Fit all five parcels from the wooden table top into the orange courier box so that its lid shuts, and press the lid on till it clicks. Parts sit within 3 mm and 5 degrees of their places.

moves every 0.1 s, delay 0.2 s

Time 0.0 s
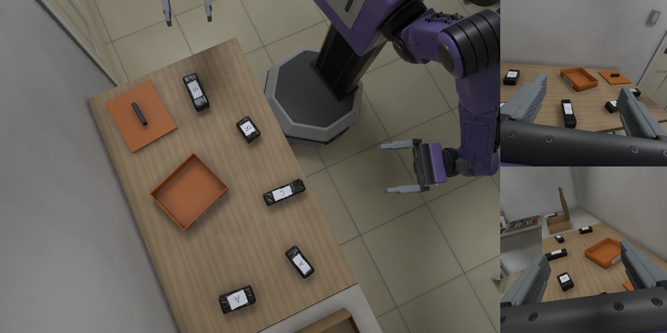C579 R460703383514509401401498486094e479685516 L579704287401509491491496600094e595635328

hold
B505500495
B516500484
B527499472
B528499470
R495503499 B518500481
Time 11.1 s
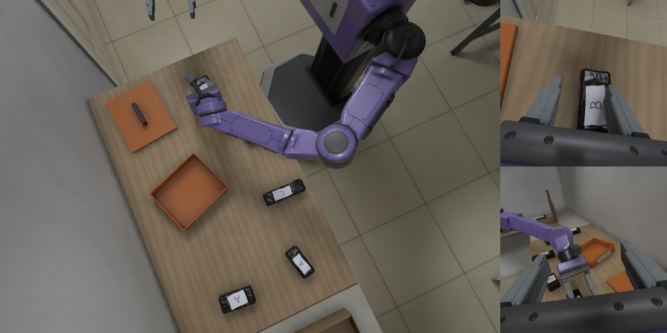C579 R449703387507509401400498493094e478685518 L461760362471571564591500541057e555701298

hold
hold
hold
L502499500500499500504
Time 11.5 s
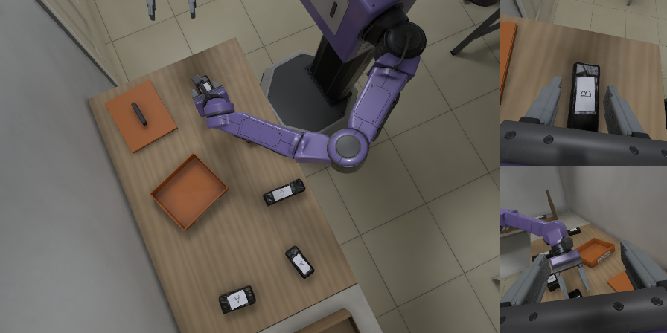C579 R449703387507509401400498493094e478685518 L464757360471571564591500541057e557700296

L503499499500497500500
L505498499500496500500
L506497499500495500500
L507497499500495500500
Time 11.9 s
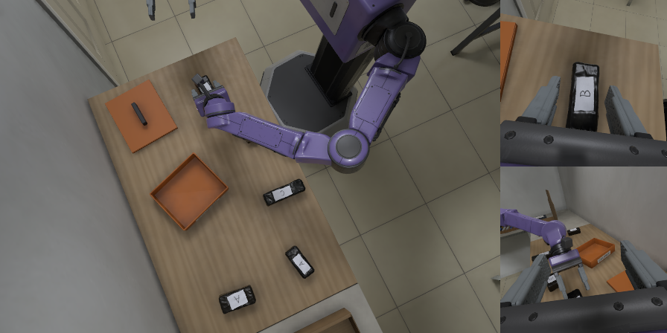C579 R449703387507509401400498493094e478685518 L465757360470571564591500542061e558699296

L505499499
L501506503500497500500
L498513508
L495521511
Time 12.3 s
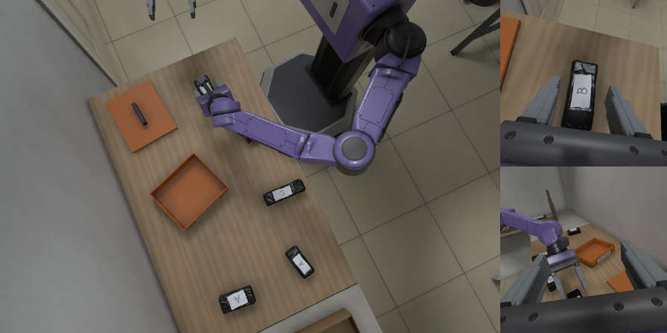C579 R449703387507509401400498493094e478685518 L467756359467571562588500547061e561699295

L495524511
L495523508
L497519505
hold
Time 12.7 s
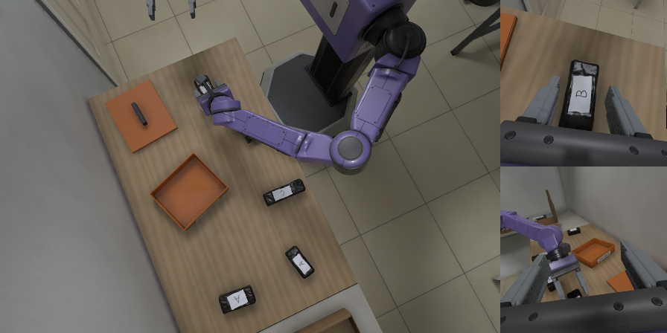C579 R449703387507509401400498493094e478685518 L465762362467571562588500548061e558702296

L500506501
hold
hold
hold
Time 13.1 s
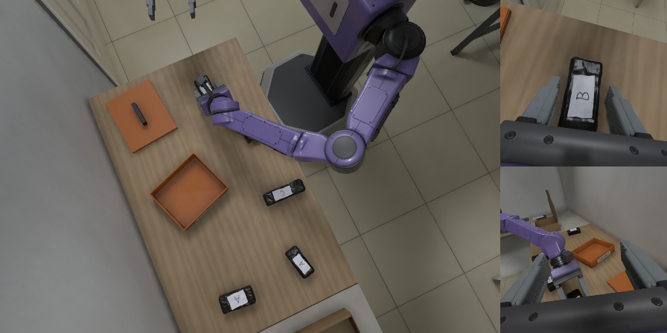C579 R449703387507509401400498493094e478685518 L465766363466571562588500548061e557703297

L500500500500500500493
hold
L500500500500500500493
hold
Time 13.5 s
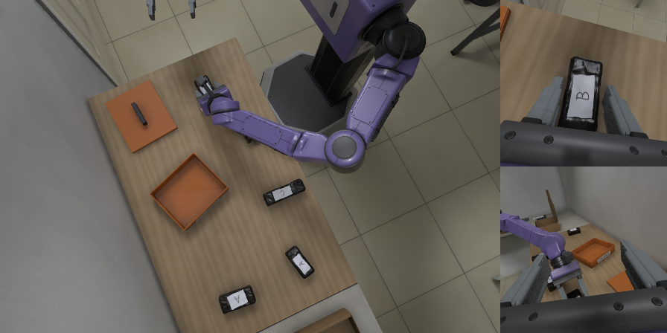C579 R449703387507509401400498493094e478685518 L465766363466571562588500548054e557703297

L500500500500500500493
hold
L500499500
L500495500500500500504
L500489499
L499479492500496500500
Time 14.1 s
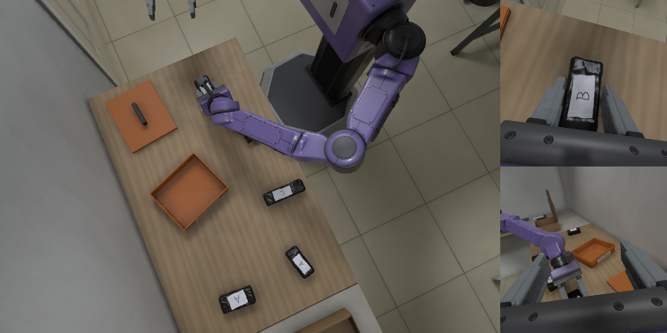C579 R449703387507509401400498493094e478685518 L465766363466571562588500548048e557703297

L498470484500491500500
L496465472500484500500
L494464463500479501500
L493470457500476500500
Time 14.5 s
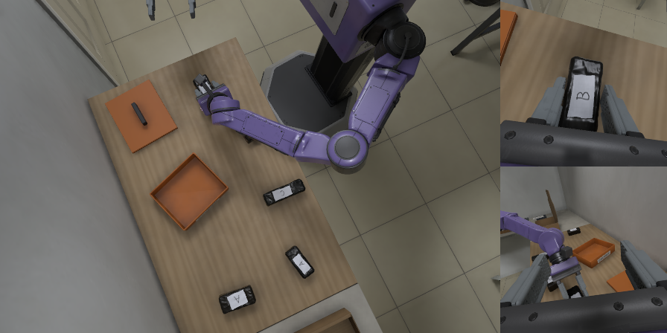C579 R449703387507509401400498493094e478685518 L464760361463571560585500552048e560699295

L492477454500475500500
L492486453500474500500
L493493452500474500500
L493497452500474501500
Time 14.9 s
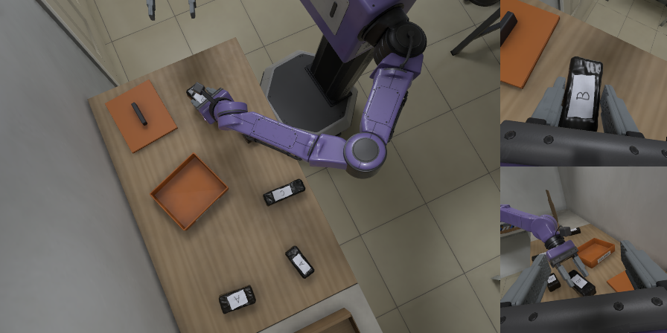C579 R449703387507509401400498493094e478685518 L462751348450571549569500572048e567693292

L494499452500474500500
L494499452500473500500
L494499452500473500500
L494499452500473500500
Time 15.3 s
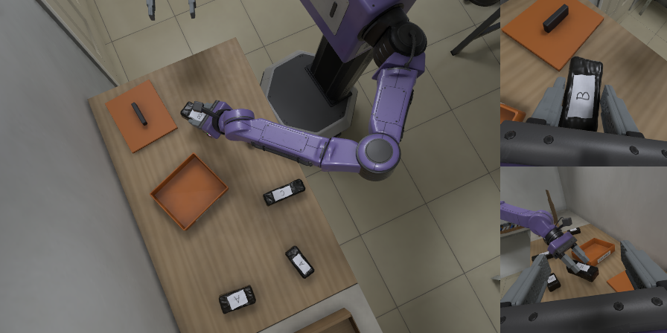C579 R449703387507509401400498493094e478685518 L460750333438571533547500588048e572690291

L494499452500474501500
L495500452500474500500
L495499451500474500500
L496499451500473500500
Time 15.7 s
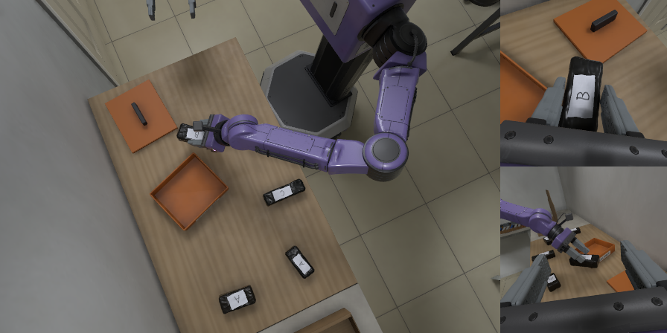C579 R449703387507509401400498493094e478685518 L458750318431571514520500598048e574687290

L496499451500473500500
L496499452500473500500
L497499452500473500500
L497500452500473500500
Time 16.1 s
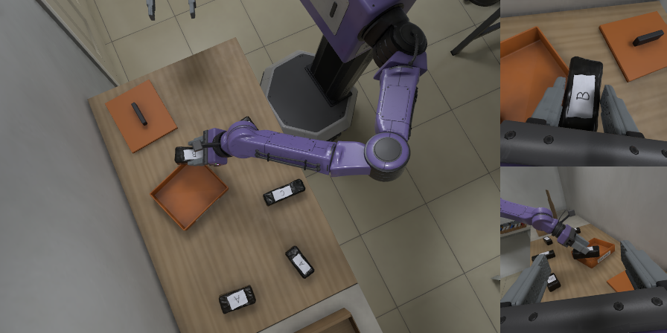C579 R449703387507509401400498493094e478685518 L457750302430571494491500600048e574687290

L498500452499474500500
L498500452499474500500
L498499452499474500500
L498499452500473500500
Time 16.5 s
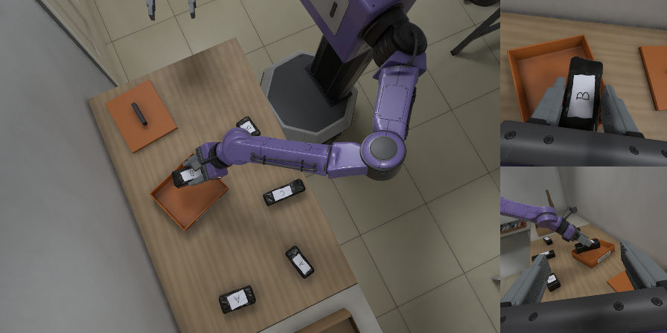C579 R449703387507509401400498493094e478685518 L456750287435571474463500593048e571687291

L499500454500474500500
L499503461500478500500
L500506470500483500500
L500508482
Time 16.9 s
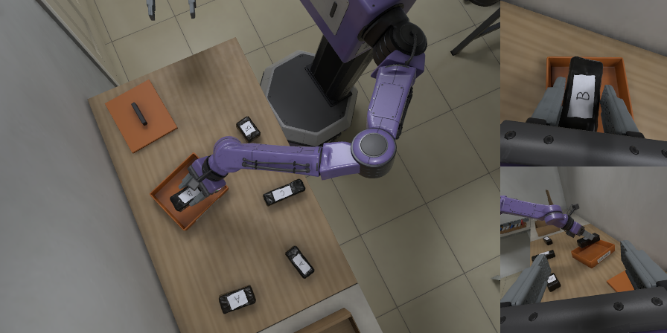C579 R449703387507509401400498493094e478685518 L455750272444571457439500579048e565687293

L501509491
L500507497
L500504499499499501500
hold
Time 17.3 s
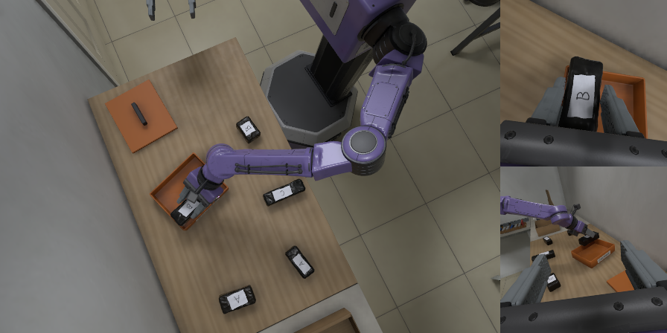C579 R449703387507509401400498493094e478685518 L455752266450571451430500571048e563688294

hold
L500500501500500500500
hold
hold
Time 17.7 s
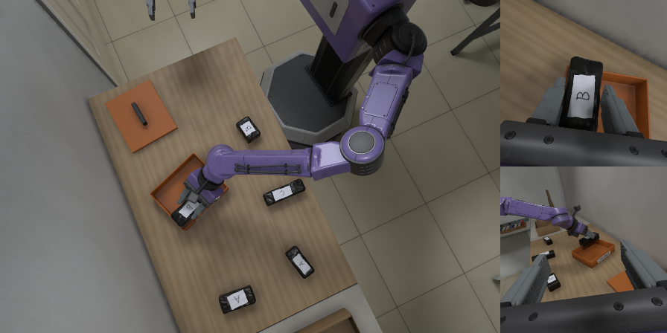C579 R449703387507509401400498493094e478685518 L455753266450571450430500571048e562689294

L500499500
L501501500
L501504500500499500500
L501510500
L501515500
L501518500
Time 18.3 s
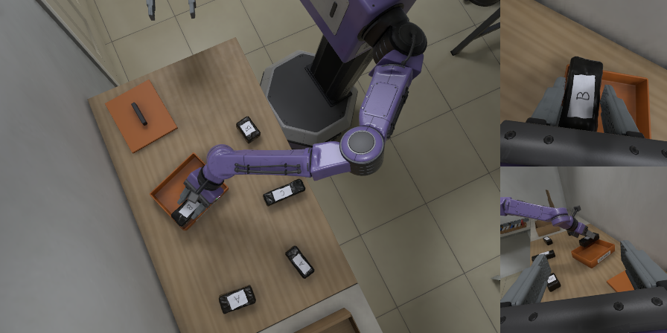C579 R449703387507509401400498493094e478685518 L455754266450571450429500571048e562689294

L501518499
L500516498
L500513498
L500509498
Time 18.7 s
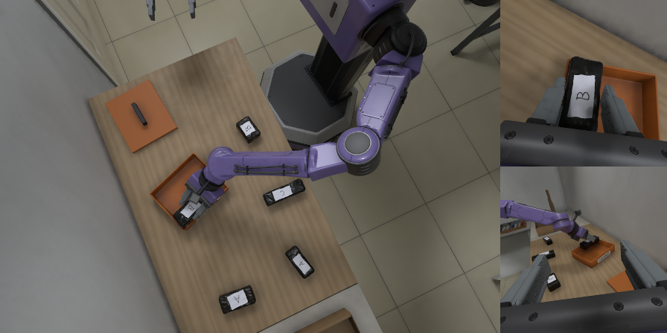C579 R449703387507509401400498493094e478685518 L455760266450571450429500570048e561691294

hold
hold
hold
hold
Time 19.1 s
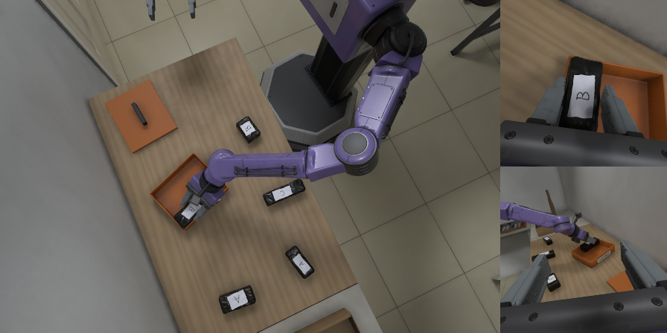C579 R449703387507509401400498493094e478685518 L455762265450571450429500570048e561693295

L500500501500500500519
hold
hold
L500500500
L500498500
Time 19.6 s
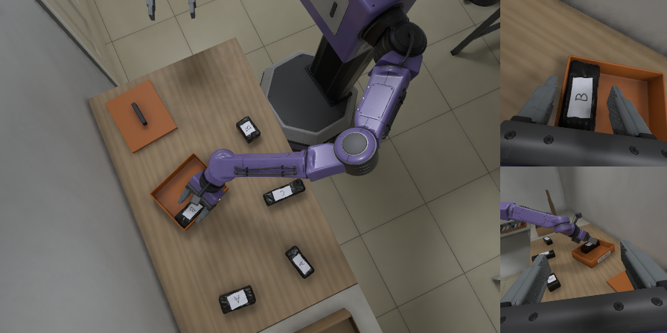C579 R449703387507509401400498493094e478685518 L455762265450571450429500570067e561693295

L500494500
L506487501500501499500
L517481503500503499500
L532478506501505499500
L548480509501507499500
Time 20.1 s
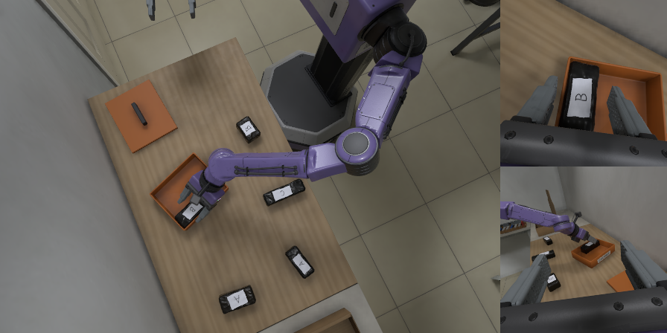C579 R449703387507509401400498493094e478685518 L456759266450571450430500571067e563691294

L559485512501509499500e568494484
L565492514501510499500
L567496514501510499500
L567499515501510499500
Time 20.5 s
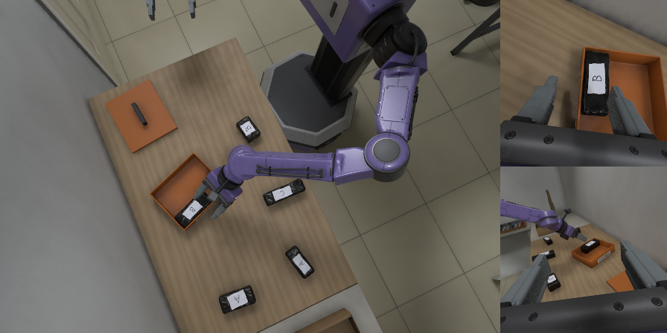C579 R449703387507509401400498493094e478685518 L473754269447572455436501577067e581688289

L567500515501510499500
L567501515501510499500
L567501515501510499500
L567501515501511499500
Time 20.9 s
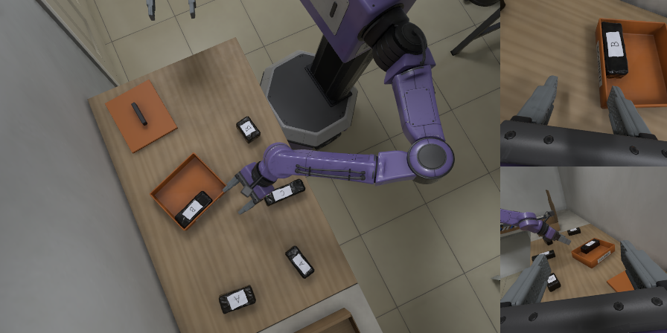C579 R449703387507509401400498493094e478685518 L493754273443573462445500583067e606691290

L567502515501511499500
L567504515501511498500
L561506513501509498500e564526547
L551506511501508499500e549517543
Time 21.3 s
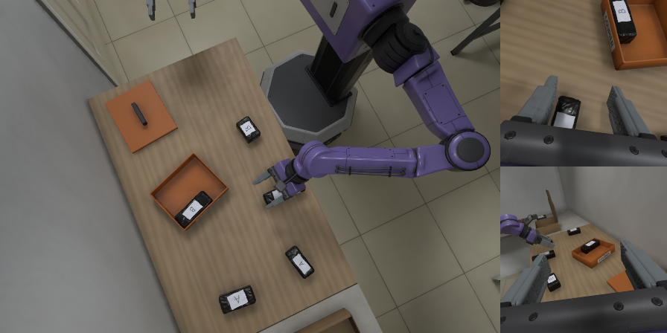C579 R449703387507509401400498493094e478685518 L514754278440573469455500589067e630701300

L536506507
L521504504500503499500
hold
hold
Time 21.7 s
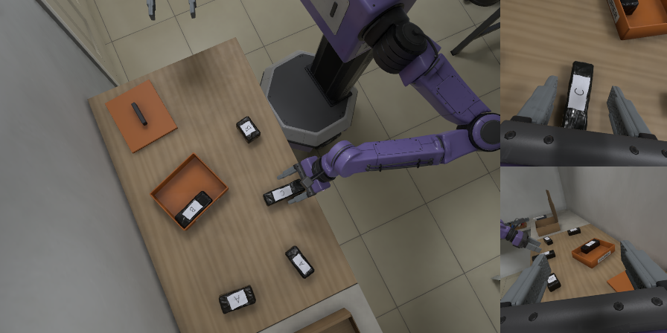C579 R449703387507509401400498493094e478685518 L528756281438574474461500592067e643705311

hold
hold
L497506498500500500482
L493512497
L490520495
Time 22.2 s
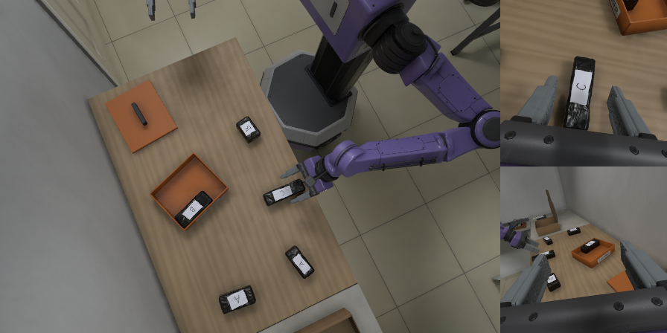C579 R449703387507509401400498493094e478685518 L528756281439574474461500592067e644705312

L489524495
L492524496
L494520497
L497513499
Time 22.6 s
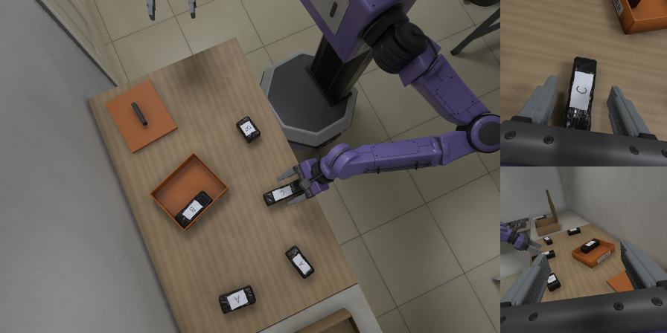C579 R449703387507509401400498493094e478685518 L525762279439575474461500592067e640704307

hold
hold
hold
hold
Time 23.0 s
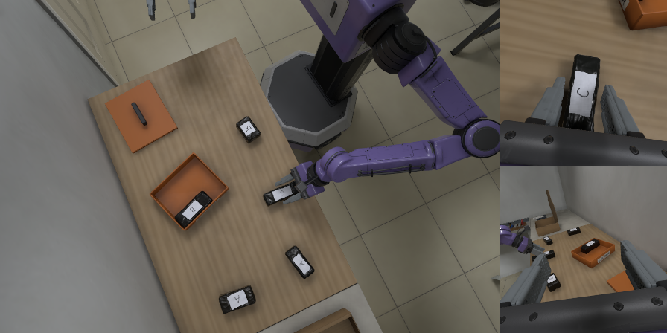C579 R449703387507509401400498493094e478685518 L524766279439574474461500592049e638704306

hold
hold
L500500500500500500493
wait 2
L500500500500500500493
hold
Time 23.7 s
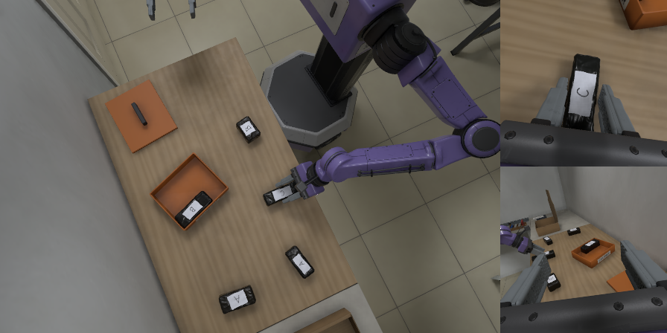C579 R449703387507509401400498493094e478685518 L524766279439574474461500592042e638704306

hold
L500497500
L500492500500500500493
L495484501500499500504
L485474502500498500500
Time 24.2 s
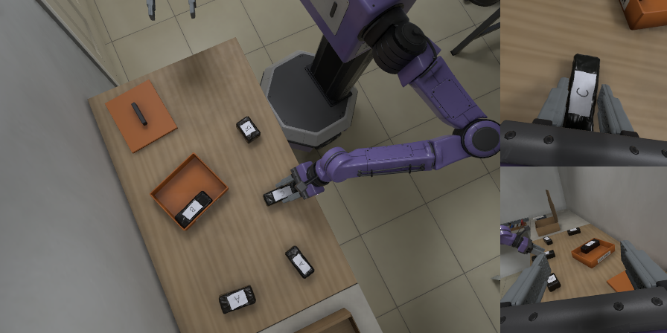C579 R449703387507509401400498493094e478685518 L524766279439575474461500592040e639704306

L470466505500496501500
L455463507500494500500
L444466509500492500500
L439473509500491500500
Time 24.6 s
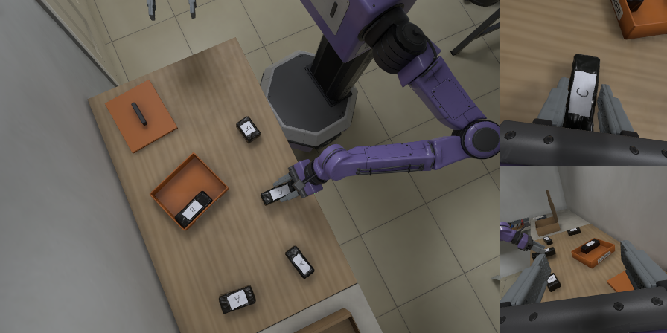C579 R450703387507509401400498493094e478685518 L519758280439574473459500591040e633702302

L438482510500491501500
L438490510500491501500
L438495511500491501500
L438498511500491500500
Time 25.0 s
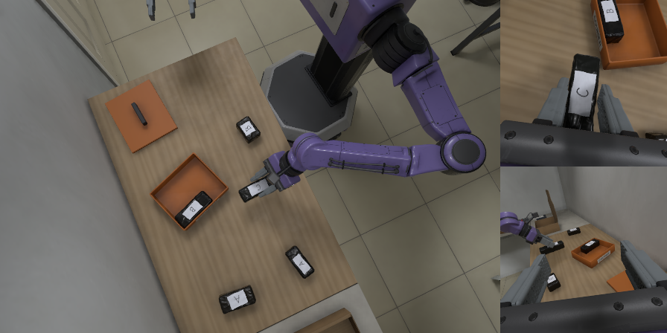C579 R449703387507509401400498493094e478685518 L501750282442575467450500587040e612692291

L437499511500491500500
L437500511500492500500
L437500511500492500500
L438500511500492501500
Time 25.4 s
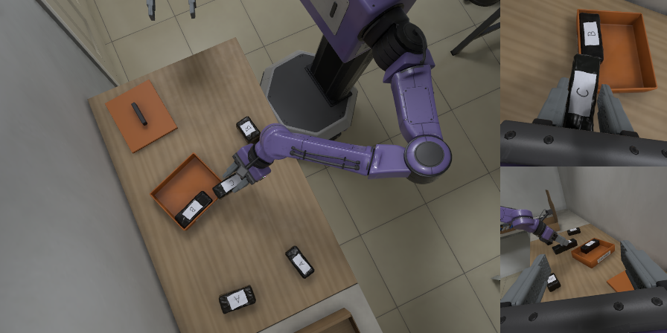C579 R449703387507509401400498493094e478685518 L481749285446575462442500582040e587685289

L438499511500491501500
L438500511500491501500
L443501510500492500500
L454505508500494500500
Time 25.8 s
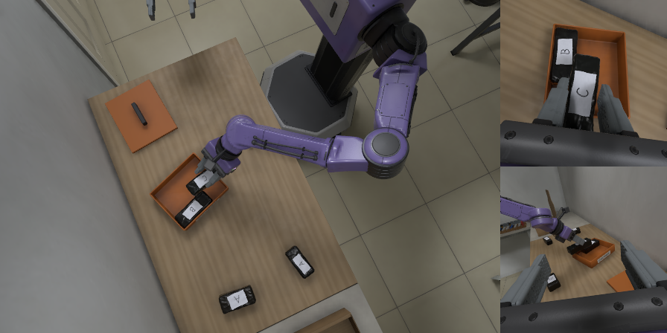C579 R449703387507509401400498493094e478685518 L461749289449575457435500576040e564683294

L468508505500496500500
L483510502
L494509500
L499506500
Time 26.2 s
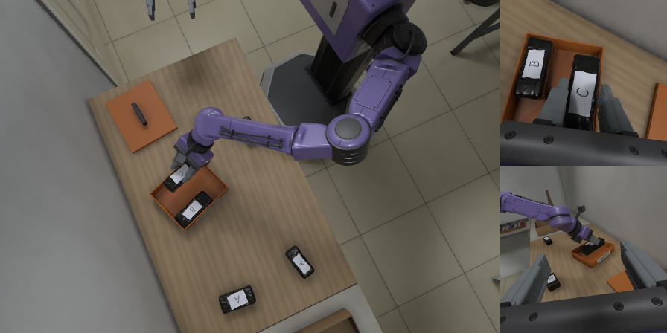C579 R449703387507509401400498493094e478685518 L447751292453575453430500571040e551685301

hold
hold
hold
hold
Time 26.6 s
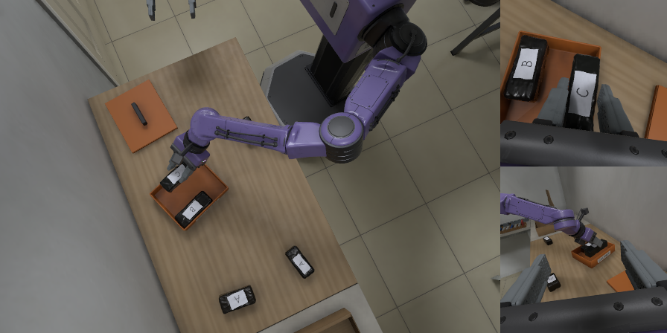C579 R449703387507509401400498493094e478685518 L446753292452575453430500571040e550686301

L501503500500499500500
L501507500
L500513500
L500518500
L500519502499500500500
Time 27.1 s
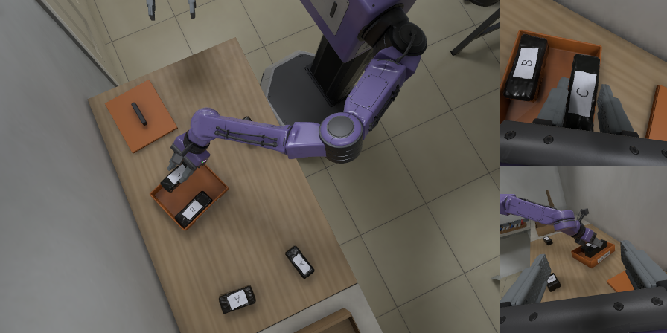C579 R449703387507509401400498493094e478685518 L446754292453575453429500570040e550687301

L501519503
L500515503
L500512502
hold
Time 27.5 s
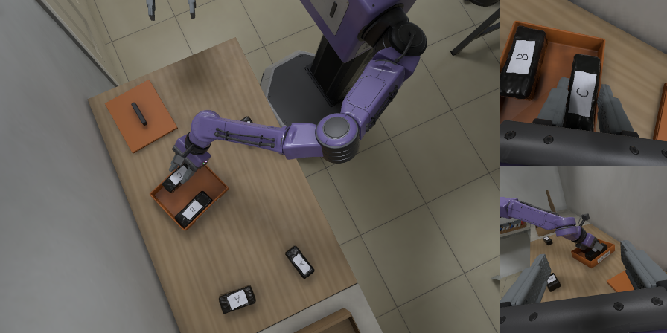C579 R449703387507509401400498493094e478685518 L446760292453574452429500570040e549690302

hold
hold
hold
L501500500500500500514
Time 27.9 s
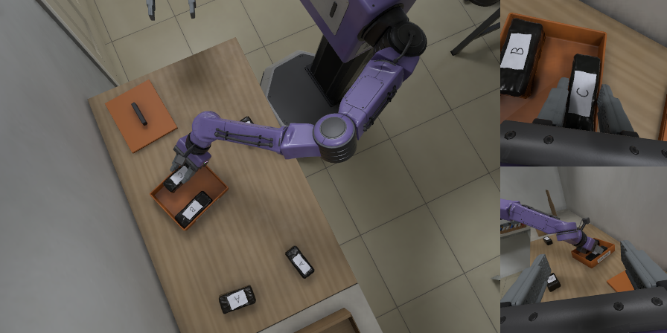C579 R449703387507509401400498493094e478685518 L446763292453574452429500570040e548691302

hold
hold
L500500500
L500499500
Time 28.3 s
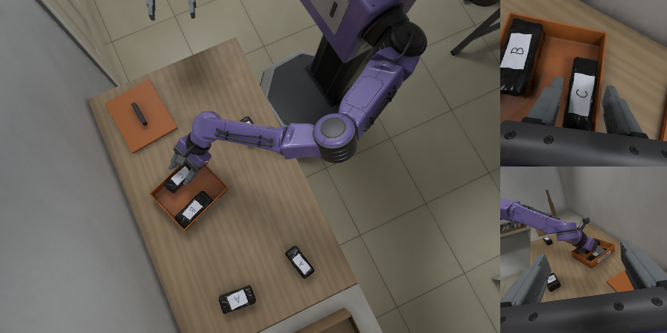C579 R449703387507509401400498493094e478685518 L446763292453574452429500570054e548691302

L500496500
L502490500
L511482497e514493491
L523476494499500501500e525488485
L539477489498500502500
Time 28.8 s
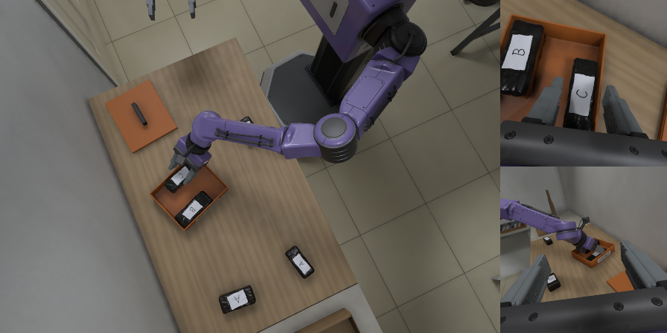C579 R449703387507509401400498493094e478685518 L447760292453574452429500570054e549689301

L552479486498500503500
L560478483498500503500
L562473483498500503500
L554473485498500502500
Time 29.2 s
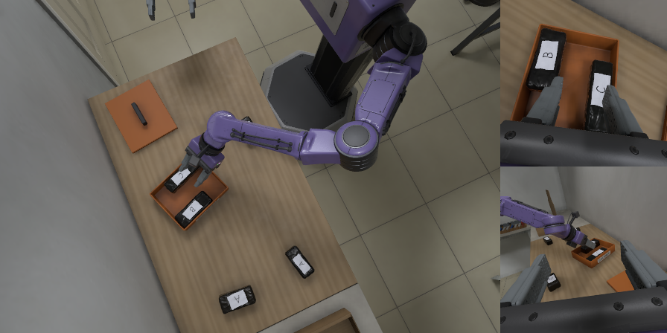C579 R449703387507509401400498493094e478685518 L460753288451572451429500570054e564685294

L543477489498500501500
L526486494
L513493497
hold
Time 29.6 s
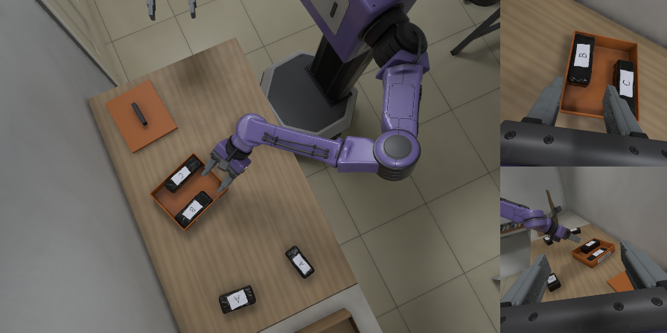C579 R450703387507509401400498493094e478685518 L475745284449570449429500571054e580682290

hold
hold
hold
B501500496
B502500485
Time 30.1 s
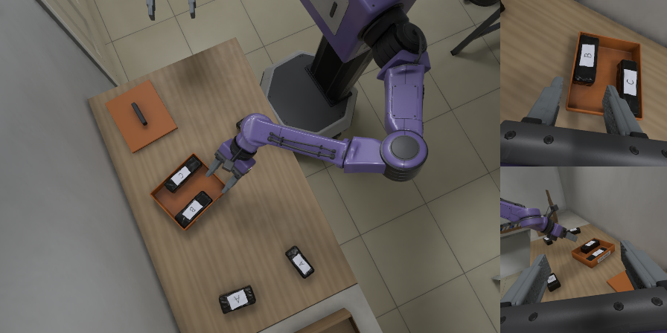C579 R449703387507509401400498493094e478685518 L477745284450570449429500571054e581682290

B505500468
R499500501 L498500501 B508500450
B511499436
R498501503 L497500502 B512499426
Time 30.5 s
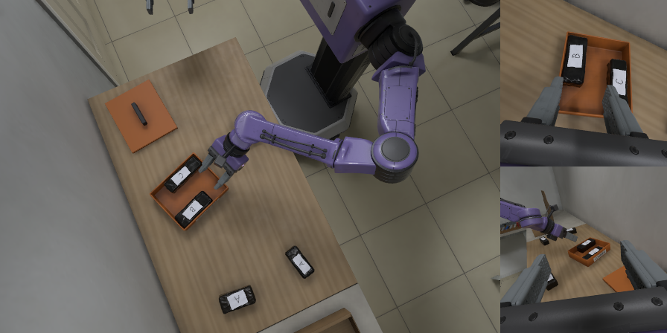C579 R446703394500509400400498500094e483685524 L466745290446570453434500575054e571682289

B512499422
B512499423
L501499501500500501500 B512499428
B510499438
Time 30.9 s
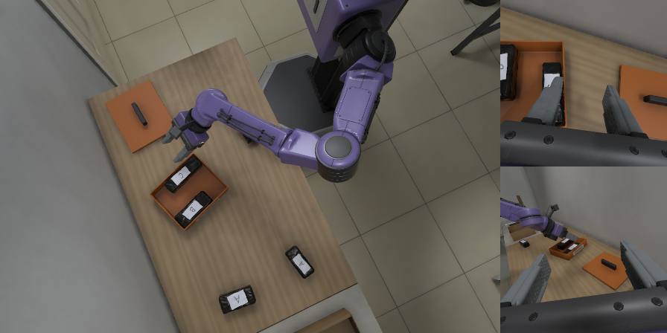C579 R438703420480509402402498520094e501685538 L436745314438570465451500587054e539682291

R500500499 B508499452
L501500499 B505500469
R501499498 L502500498
R501499497 L502500497
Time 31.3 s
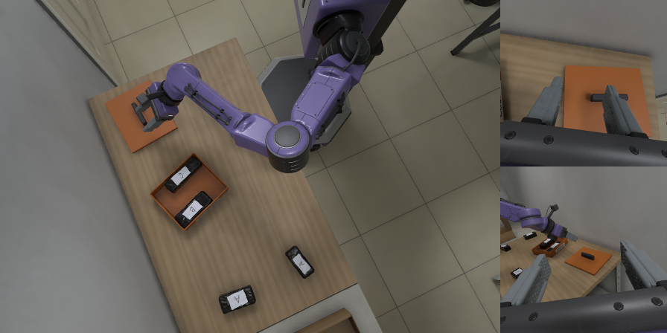C579 R436703438466509406406498534094e516685546 L419745333433569474464500593054e518682295

hold
hold
L500500500
hold
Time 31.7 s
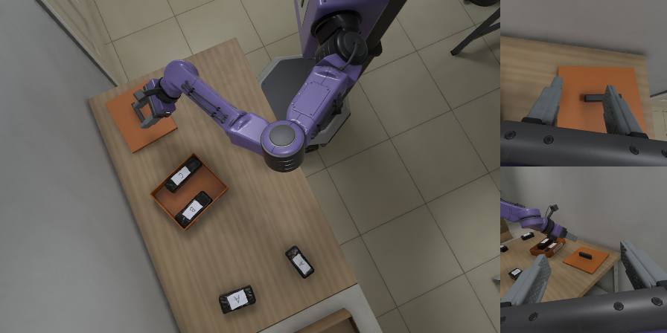C579 R437703437466509406406498534094e516685546 L420745333433569474464500593054e518682295

hold
hold
L510501491500496500515
L520502480500491499500
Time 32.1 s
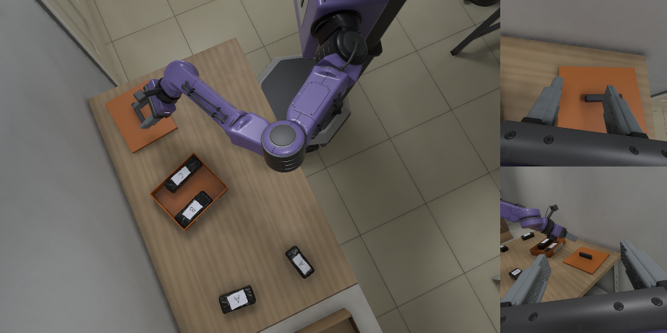C579 R436703437466509406406498534094e515685546 L420745333433569474464500593054e518682295

L535503466501484498500
L546504455501479498500
L553505449502476498500
L556506446501474498500
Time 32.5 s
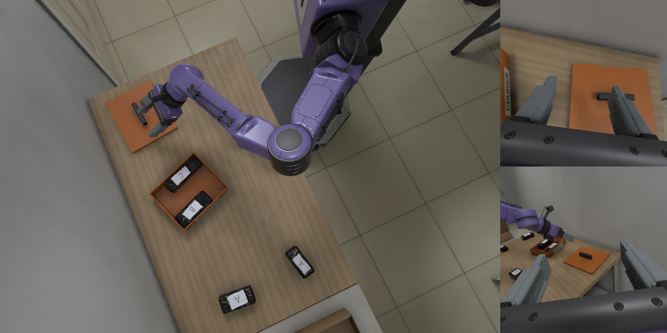C579 R436703438466509406406498534094e515685546 L428746324438570466452500588069e524683292

L557506446501473498500
L558506446501473497500
L559507447502473497500
L559506447502473498500
